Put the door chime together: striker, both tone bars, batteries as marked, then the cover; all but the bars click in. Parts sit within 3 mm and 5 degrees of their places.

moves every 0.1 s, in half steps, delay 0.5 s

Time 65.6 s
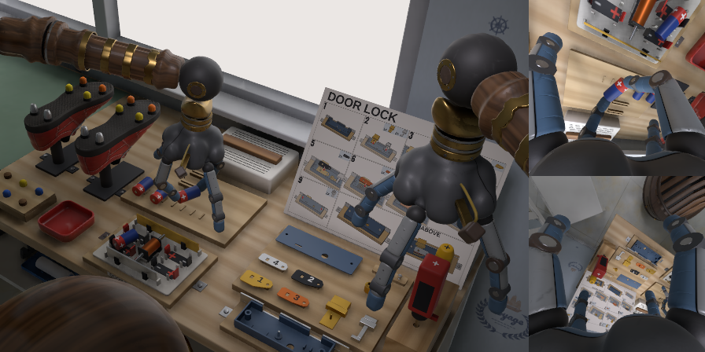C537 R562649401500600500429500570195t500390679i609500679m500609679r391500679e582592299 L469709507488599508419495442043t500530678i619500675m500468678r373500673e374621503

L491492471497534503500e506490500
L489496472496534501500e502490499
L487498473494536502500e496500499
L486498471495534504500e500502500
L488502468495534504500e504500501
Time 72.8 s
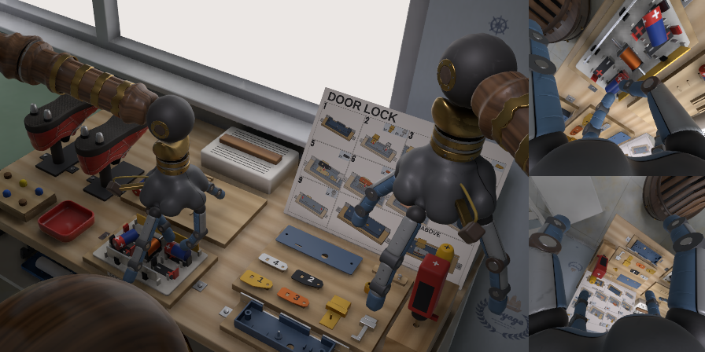C537 R562649401500600500429500570195t500390679i609500679m500609679r391500679e583592299 L467716476500600500415500553017t500519679i642500661m500482678r354500657e368625502

L499530498t500502501
Lt500501501m499500501
Lt500496498i502500498m500506497r503500503
L497528497t500491496i499500501m500514493r507500506
L497524497t500489494m500516491r507500506
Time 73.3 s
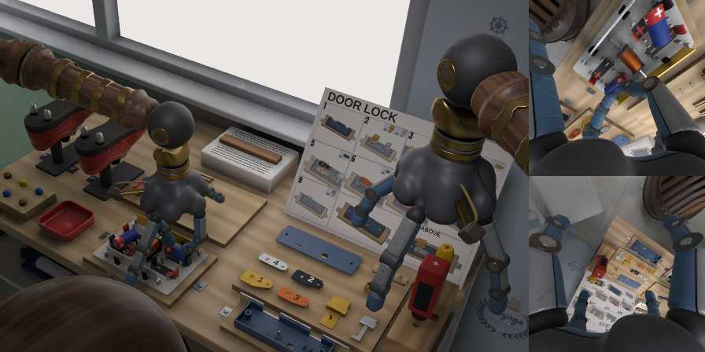C537 R561649400500600500429500570195t500390679i609500679m500609679r391500679e583592300 L467719476500600501415500553016t500518678i642500661m500482678r354500657e368627502

L502498493t500499499i501500499m500503497r503500502
L504474492497498497500t500516504i504500497m500481505r497500497
L491464499499486498500t500526505i505500496m500470507r494500495
L476470503499474498500t500521504m500473506e473484496
L471482507499468498500i503500497
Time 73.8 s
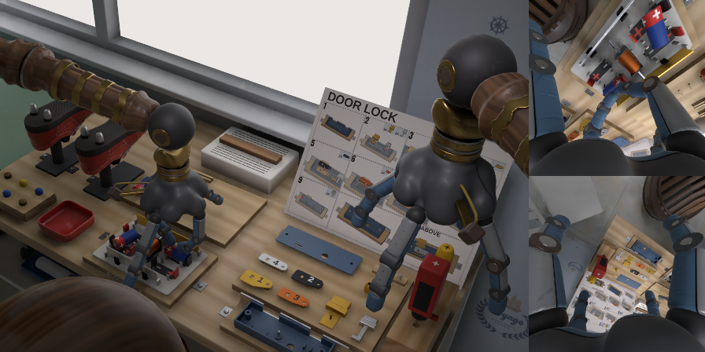C537 R561649401500600500429500570195t500390679i609500679m500609679r391500679e583592300 L466720477499600501415498553000t500512674i640500663m500494672r359500662e368627502

L471486509497466499500i503500497
L473490508497466499500t500501500
L477494507500468500500i504500496
L477494507500468500500
L477494507498466501500
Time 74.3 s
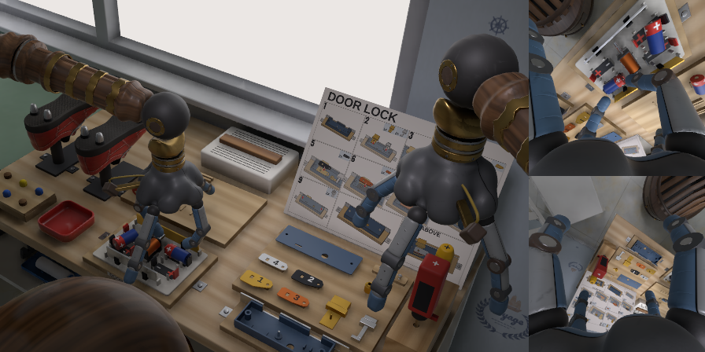C537 R562649400500600500429500571195t500390679i609500679m500609679r391500679e583592299 L464714477500600500409500541050t500536679i643500660m500466678r355500658e365625502

L475496508498466501500i503500497
L475498508500468500500e479502492
L477500507500468500500e477500493
L477500505500468500500i503500497
L477502505498468501500
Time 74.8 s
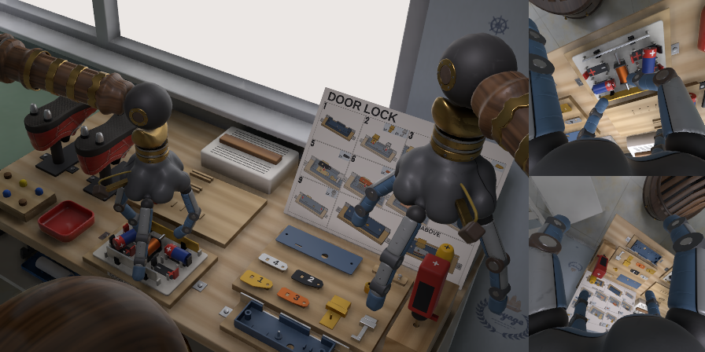C537 R562649401500600500429500570195t500390679i609500679m500609679r391500679e582592299 L456712480501600499400501506056t500538679i643500660m500462679r354500658e354626499

L477502507498466501500
L475502508500466500500i503500497
L475502508500468500500
L475504508498468501500i503500497
L475504508498468501500i503500497e475506489
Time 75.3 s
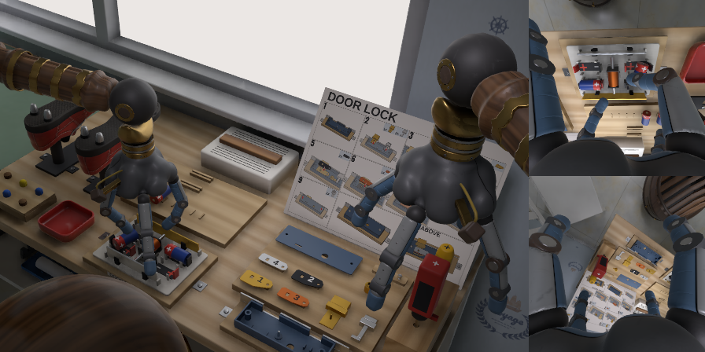C537 R562649401500600500429500570195t500390679i609500679m500609679r391500679e583592299 L450712482502600498403501474056t500538679i641500662m500462679r354500658e346628496

L473504508500470500500i506500494e473502488
L475504506500474500500i507500494
L482502504498482501500
L492500501500490500500i505500496
Li502500498
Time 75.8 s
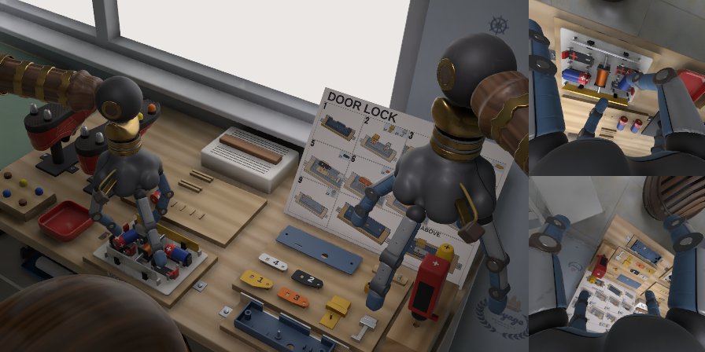C537 R562649401500600500429500570195t500390679i609500679m500609679r391500679e583592299 L443713485502600498417500444056t500538679i639500663m500462679r354500658e338630492

Li501500499
L499498498
hold
L497500499
L497510499500498500500
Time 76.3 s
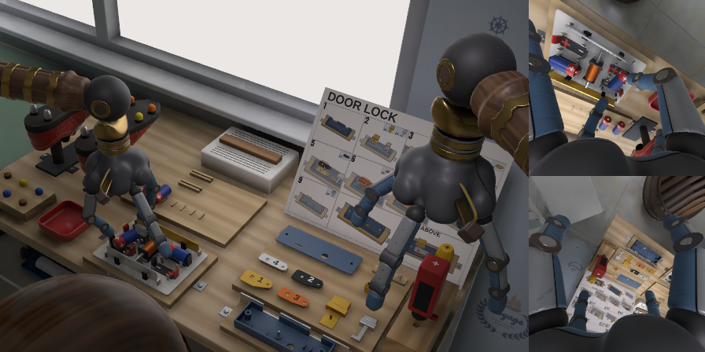C537 R562649401500600500429500571195t500390679i609500679m500609679r391500679e583592300 L439714486503600498426500432056t500538679i645500659m500462679r354500658e334631489

L497520499500496500500
L499514498
L499504498500498500500
hold
hold
L499510498t500497500m500502500
